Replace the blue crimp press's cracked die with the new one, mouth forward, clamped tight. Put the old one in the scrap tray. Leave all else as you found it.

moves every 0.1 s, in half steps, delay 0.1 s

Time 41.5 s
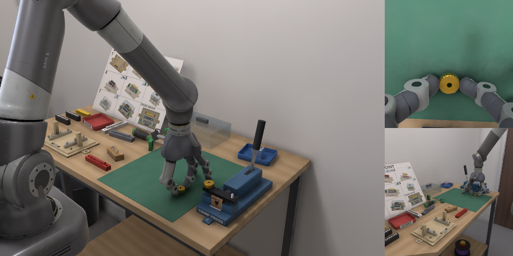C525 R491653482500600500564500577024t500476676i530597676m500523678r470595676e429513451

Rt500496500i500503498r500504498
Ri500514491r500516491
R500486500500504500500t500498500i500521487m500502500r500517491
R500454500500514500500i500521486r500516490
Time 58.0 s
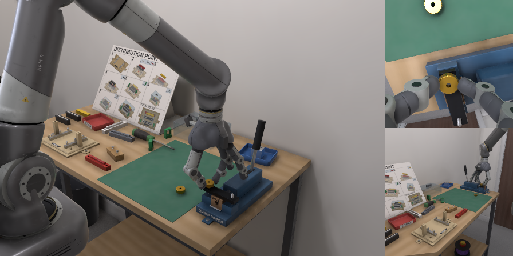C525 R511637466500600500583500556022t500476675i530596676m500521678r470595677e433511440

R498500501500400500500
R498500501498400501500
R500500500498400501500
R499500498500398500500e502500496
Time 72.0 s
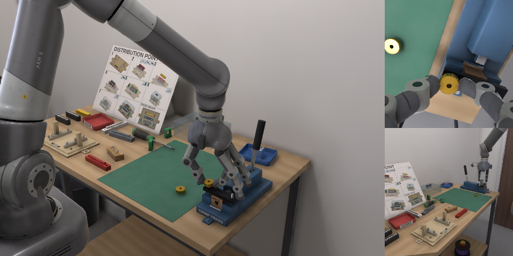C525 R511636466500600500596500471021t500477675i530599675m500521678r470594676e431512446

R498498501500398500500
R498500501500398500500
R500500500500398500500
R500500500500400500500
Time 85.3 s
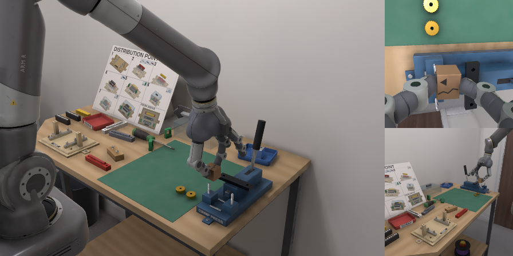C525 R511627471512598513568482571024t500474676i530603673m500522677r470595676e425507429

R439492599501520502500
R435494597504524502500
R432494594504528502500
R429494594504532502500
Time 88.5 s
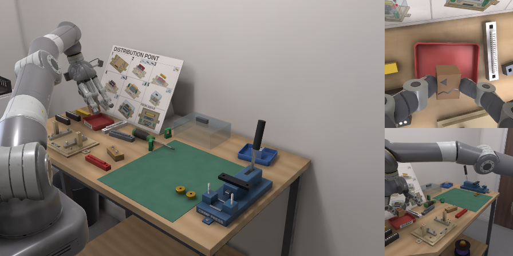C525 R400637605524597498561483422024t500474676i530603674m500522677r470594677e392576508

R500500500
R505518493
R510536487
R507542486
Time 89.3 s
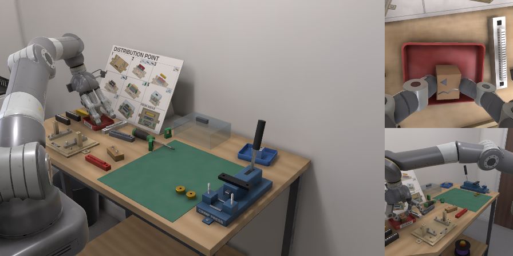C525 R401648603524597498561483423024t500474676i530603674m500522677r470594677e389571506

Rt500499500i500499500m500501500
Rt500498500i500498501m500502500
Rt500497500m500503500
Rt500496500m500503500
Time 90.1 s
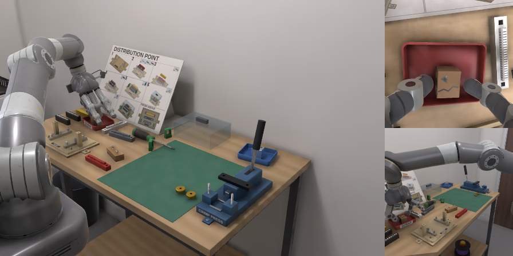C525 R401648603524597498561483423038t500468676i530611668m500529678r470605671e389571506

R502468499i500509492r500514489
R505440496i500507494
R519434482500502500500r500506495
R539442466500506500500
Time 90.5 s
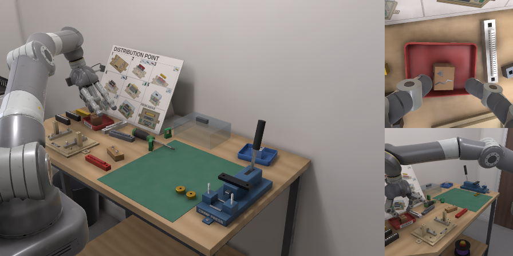C525 R402639602524597498561483422042t500466676i530624658m500531678r470622659e389569505

R556456449500510500500
R570470437500512500500
R580478430501514502500
R586478425501514502500
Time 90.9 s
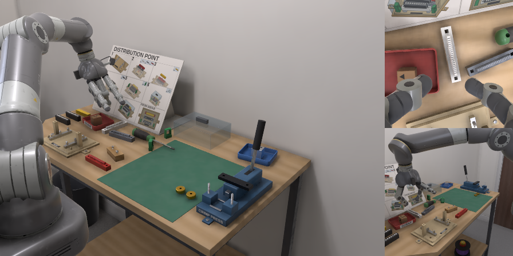C525 R416631590524597497555484418042t500466676i530625657m500531678r470625657e390551497

R591478425500516500500
R595482430499520498500
R599490437500522500500
R603494439500524500500
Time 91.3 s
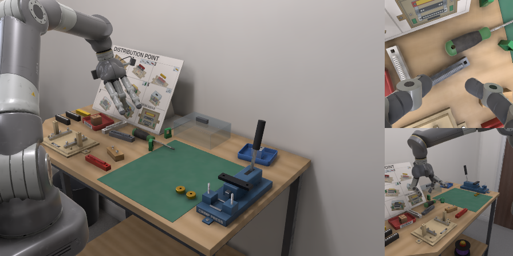C525 R436627575522597495543485411042t500466676i530625657m500531678r470625657e396536486

R605498442500526500500
R606502447500526497500
R606502450500528497500
R608502448502528499500
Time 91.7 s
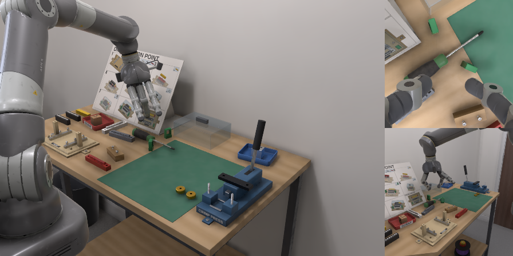C525 R460627562522597491524486404042t500466676i530625657m500531678r470625657e403531483

R608502448502528499500
R606502447502528499500
R605504448502526499500
R608504448500526497500t500501500
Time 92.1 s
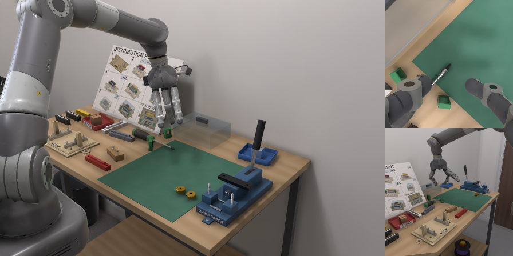C525 R484627551520597488503488401042t500466676i530625657m500531678r470625657e412532483

R608502448500526497500
R608502448502528499500
R610506454502528499500
R612512463502526499500
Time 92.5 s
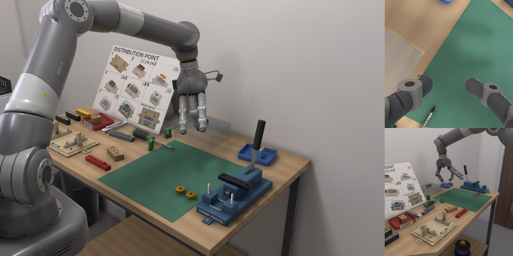C525 R508628540518597485482488402041t500467676i530625657m500531678r470625657e424535485

R613518474500526497500
R615522483500526497500m500499500
R607524492502522499500t500503499m500496499
R597526501502520499500t500501500m500500501
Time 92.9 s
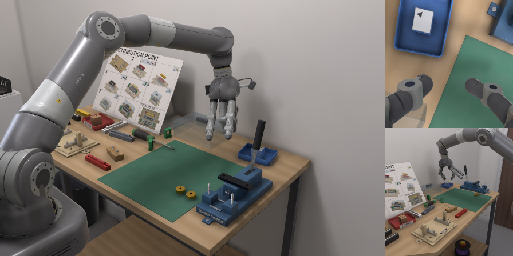C525 R534632535515597481462488408041t500467676i530625657m500531678r470625657e441547490

R585524506502518499500m500500501
R568522507502514499500
R556516506502510499500
R539510504502506499500
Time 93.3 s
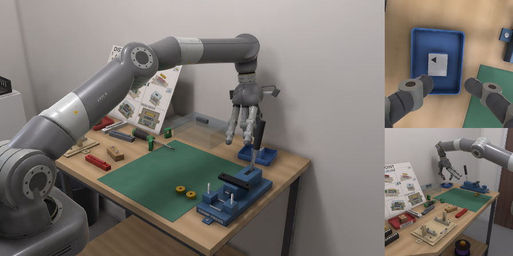C525 R551637536512597480451488414039t500468676i530625657m500531679r470625657e462566491

R518506503
R503500503
hold
hold
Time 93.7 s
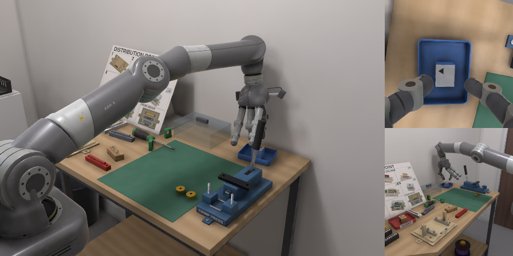C525 R555638537512597480449489415039t500468676i530625657m500530679r470625657e469575489

R503528497
R503554497
R502550499
R500528500t500504500m500495500
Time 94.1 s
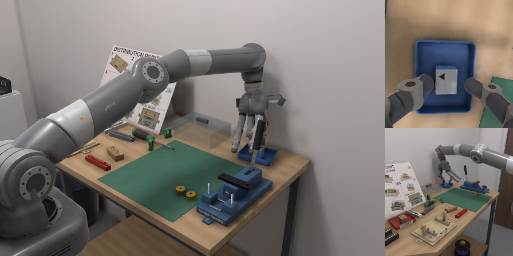C525 R555646536512597480449489415039t500468676i530625657m500530679r470624657e468576489

R498510501t500505500m500494500
R500504500500502500500t500505500m500494499
Rt500505500m500494499
Rt500505500m500495500
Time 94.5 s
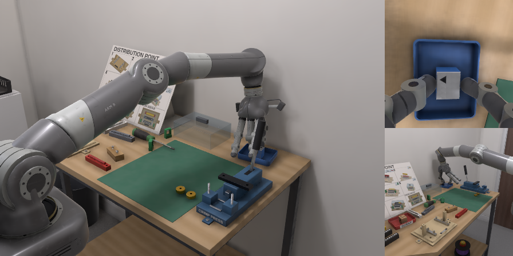C525 R555649536512597480448489415030t500472676i530625657m500525678r470624657e468577490

Rt500504499m500494498
Rt500509496i500496503m500485494r500496503
Rt500515494i500492507m500476490r500492507
Rt500515494
Rt500516495i500492506m500476491r500492506
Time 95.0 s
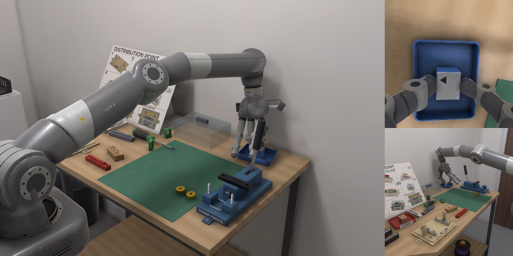C525 R555649536512597480448489415025t500474675i530621660m500522677r470621660e468577490

Ri500492506r500492506
Ri500492506r500492506
Ri500492505r500492505
R500496500
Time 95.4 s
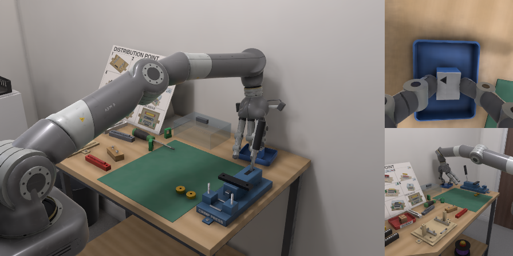C525 R555649536512597480448489415024t500475676i530612667m500522678r470612667e468577490

hold
Ri500495503r500495503
Ri500494503r500494503
hold
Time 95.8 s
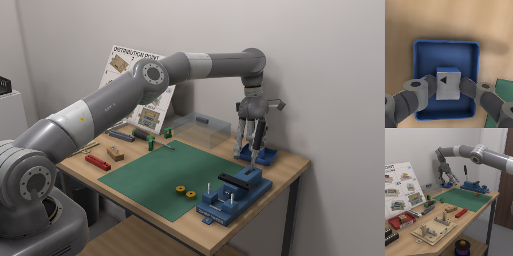C525 R555648536512597480448489415024t500474676i530605671m500522678r470605672e468577490

hold
R500488500i500496502r500496502
R498476501500498500500
R494456499i500496502r500496502
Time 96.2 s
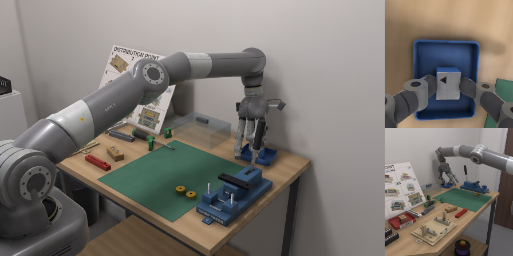C525 R555648536512597480448489415024t500474676i530599674m500522678r470599674e468577490

R487440500500496500500
R468446503500488500500
R448464503500480500500
R437474502500476500500
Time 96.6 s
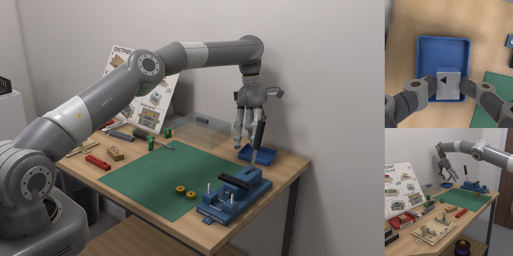C525 R552637536513597481453489412024t500474676i530596676m500522678r470596676e464568490

R428476500500470500500
R418478497500462500500
R411478495497454500500
R414478483497442500500
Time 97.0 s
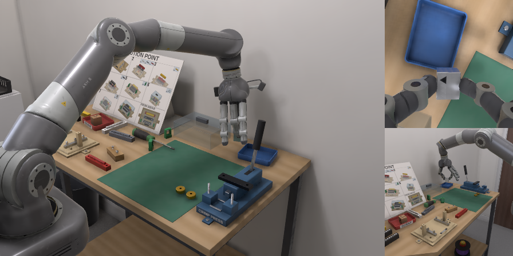C525 R539633537517597484471490405024t500474676i530596676m500522678r470596676e445549490

R418482472498432501500e423410444
R421482464498424501500e428420437
R426486457498418501500e445422421
R435488449498414501500
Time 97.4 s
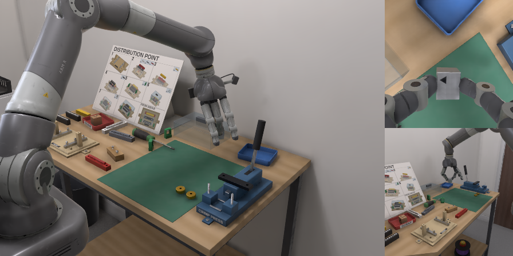C525 R520629532523597494519489402024t500474676i530596676m500522678r470596676e427529478

R446488441498412501500
R457490437498412501500
R468494441500420503500
R479494442500428503500
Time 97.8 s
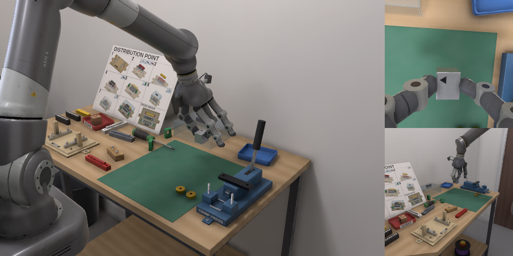C525 R505627519522597511581488443024t500474676i530596676m500522678r470596676e424514454

R486496442498432501500
R490496441500434500500
R496496441501436502500
R499498442498438501500
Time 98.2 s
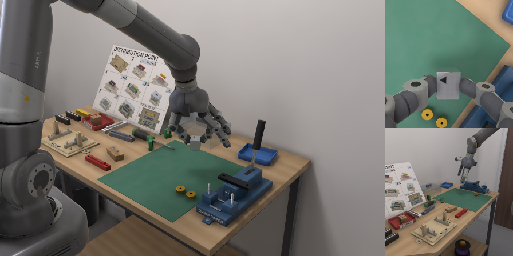C525 R502626506513597520599488493024t500474676i530596676m500522678r470596676e425509440

R503498438498438501500
R507498432498440501500
R513498427498442501500
R526500414500448500500
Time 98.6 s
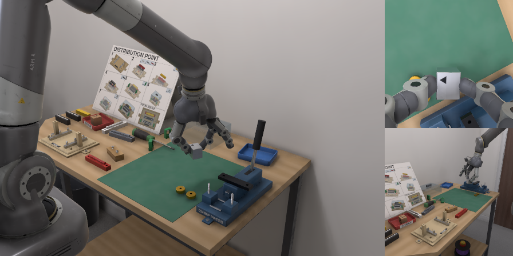C525 R502626492502597524591489539024t500474676i530596676m500522678r470596676e427508433

R543500401500454500500
R554500396498464501500
R558504401498474501500
R546520424500484500500
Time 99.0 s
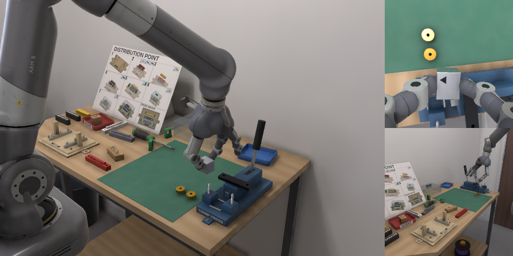C525 R511626471493597523572489568024t500474676i530596676m500522678r470596676e433509432

R528536452499490498500
R512542477
R503540495
R500524500
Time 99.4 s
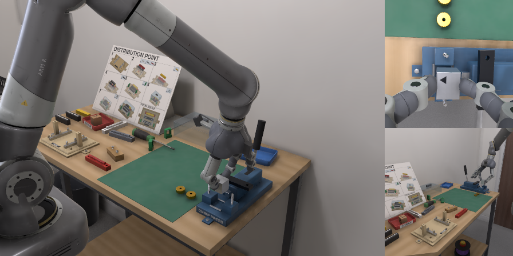C525 R518633459491597522566489575024t500474676i530596676m500522678r470596676e442512434

R500506500500500500500
hold
hold
hold
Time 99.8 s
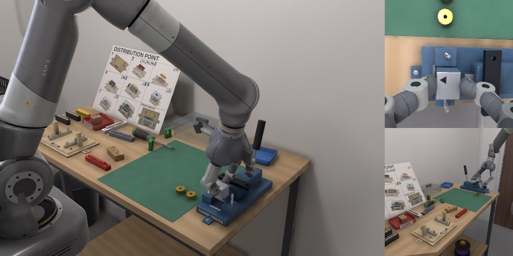C525 R518636459491597522566489575024t500474676i530596676m500522678r470596676e443513435

R500500500
R502500499502502499500
R500504497503502497500
R499506496505502496500
R497510497
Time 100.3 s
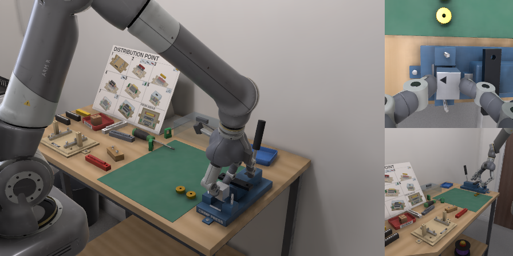C525 R518637459493597523566487574024t500474676i530596676m500522678r470596676e443513434

R499510498503502497500
R498510501
R499508498502500496500
R499510498
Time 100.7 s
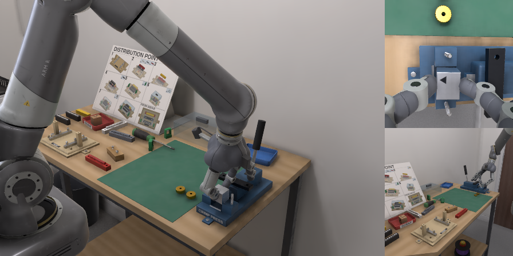C525 R518639459495596526567484573024t500474676i530596676m500522678r470596676e444513434

R499510498
R500510500
R500508500
R500508500
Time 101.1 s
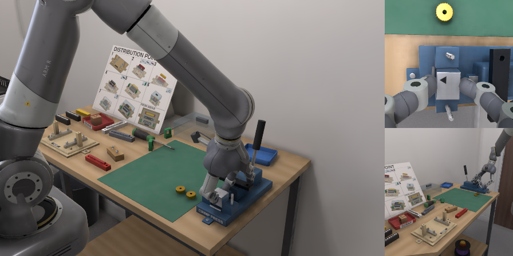C525 R518642459496596526566483573024t500474676i530596676m500522678r470596676e444513434

R500508500t500509497m500487496
Rt500501500m500499500
Rt500499500m500501500
Rt500497500m500502500
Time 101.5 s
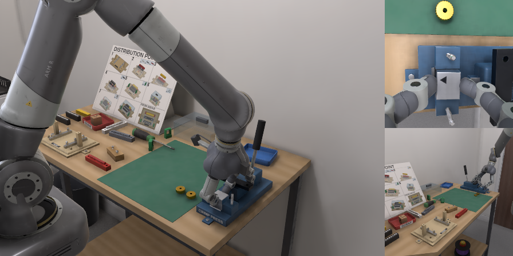C525 R518644459496596526566483573025t500474676i530596676m500522678r470596676e445513435

Rt500497499m500502499
hold
Rt500499500m500501499
hold
